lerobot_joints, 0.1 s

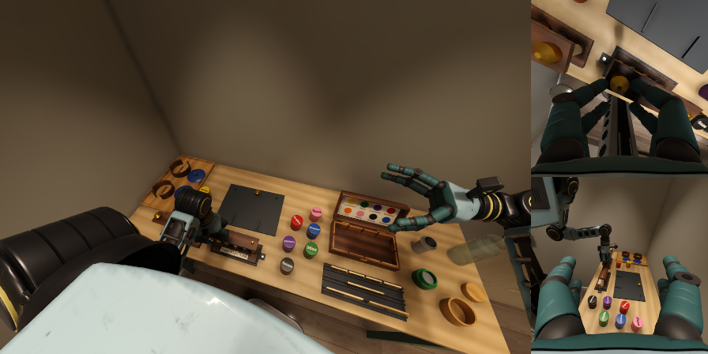R joints 33 38 -23 89 128 -89 8, 446 -113 410, -26 96 -12, 95 28 15, 112, tips 19 -66 131, 19 66 131, -19 66 131, -19 -66 131. L joints -32 2 16 136 11 -105 120, 251 308 129, 2 -1 -100, 64 -77 2, 29, tips 19 22 131, 19 -23 131, -19 -22 131, -19 22 131. Torso joints 913. Base. Camera 120 35 748, 56 30 -78, 47 -88 0
{"right_j1.pos": 33.0, "right_j2.pos": 38.1, "right_j3.pos": -22.9, "right_j4.pos": 89.0, "right_j5.pos": 128.5, "right_j6.pos": -89.3, "right_j7.pos": 8.4, "right_grip.pos": 100, "right_thumb_x.pos": 18.6, "right_thumb_y.pos": -65.8, "right_thumb_z.pos": 131.2, "right_index_x.pos": 18.6, "right_index_y.pos": 65.7, "right_index_z.pos": 131.2, "right_middle_x.pos": -18.6, "right_middle_y.pos": 65.7, "right_middle_z.pos": 131.2, "right_ring_x.pos": -18.6, "right_ring_y.pos": -65.7, "right_ring_z.pos": 131.2, "left_j1.pos": -31.6, "left_j2.pos": 1.7, "left_j3.pos": 15.9, "left_j4.pos": 136.4, "left_j5.pos": 10.6, "left_j6.pos": -104.6, "left_j7.pos": 120.1, "left_grip.pos": 26, "left_thumb_x.pos": 18.6, "left_thumb_y.pos": 22.4, "left_thumb_z.pos": 131.5, "left_index_x.pos": 18.6, "left_index_y.pos": -22.7, "left_index_z.pos": 131.3, "left_middle_x.pos": -18.6, "left_middle_y.pos": -22.2, "left_middle_z.pos": 130.8, "left_ring_x.pos": -18.6, "left_ring_y.pos": 22.3, "left_ring_z.pos": 130.8, "t1.pos": 912.8, "forward.pos": 0.0, "left.pos": 0.0, "turn_left.pos": 0.0}

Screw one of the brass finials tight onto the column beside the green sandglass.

{"right_j1.pos": 33.0, "right_j2.pos": 38.0, "right_j3.pos": -22.9, "right_j4.pos": 89.0, "right_j5.pos": 128.4, "right_j6.pos": -89.3, "right_j7.pos": 8.4, "right_grip.pos": 100, "right_thumb_x.pos": 18.6, "right_thumb_y.pos": -65.8, "right_thumb_z.pos": 131.2, "right_index_x.pos": 18.6, "right_index_y.pos": 65.7, "right_index_z.pos": 131.2, "right_middle_x.pos": -18.6, "right_middle_y.pos": 65.7, "right_middle_z.pos": 131.2, "right_ring_x.pos": -18.6, "right_ring_y.pos": -65.7, "right_ring_z.pos": 131.2, "left_j1.pos": -31.6, "left_j2.pos": 1.7, "left_j3.pos": 15.9, "left_j4.pos": 136.3, "left_j5.pos": 10.6, "left_j6.pos": -104.6, "left_j7.pos": 120.0, "left_grip.pos": 17, "left_thumb_x.pos": 18.7, "left_thumb_y.pos": 16.4, "left_thumb_z.pos": 130.5, "left_index_x.pos": 18.6, "left_index_y.pos": -17.2, "left_index_z.pos": 130.3, "left_middle_x.pos": -18.6, "left_middle_y.pos": -18.2, "left_middle_z.pos": 130.8, "left_ring_x.pos": -18.6, "left_ring_y.pos": 18.2, "left_ring_z.pos": 130.8, "t1.pos": 912.8, "forward.pos": -0.1, "left.pos": 0.1, "turn_left.pos": 0.0}
